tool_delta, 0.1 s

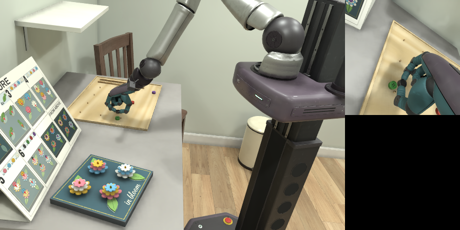R -151 579 1044, 0 100 1, -96 0 29, 5, tips 18 32 106, 19 60 108, 7 45 63, -10 42 56, -22 42 51. Base. Camera 1429, 5 48 88, 99 -11 0

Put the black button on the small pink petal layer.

R567485487500500491495t500503498i501494497m500500500r500500500l500500500 B500500500
